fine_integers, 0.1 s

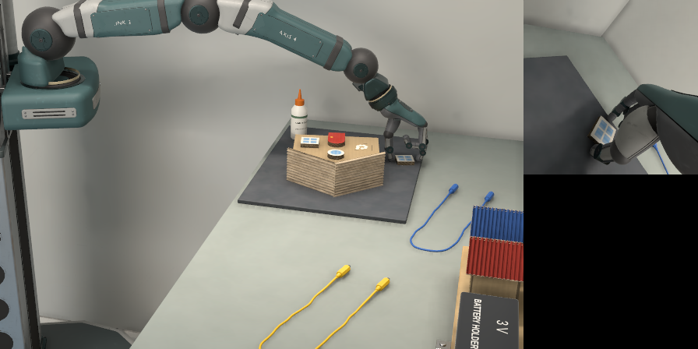R 832 -157 24, -1 -6 -100, 99 -13 0, 30, tips 15 16 125, 15 77 126, 7 44 74. Base. Camera 265 -1900 762, 13 91 -40, 99 -13 1
83177,-15707,2409,23330,20430,-753,2953,1523,1607,12458,1522,7746,12553,657,4375,7394,0,0,0

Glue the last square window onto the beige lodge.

83199,-15721,2320,23326,20453,-725,2876,1530,1890,12460,1522,7504,12554,658,4376,7405,-2,0,1
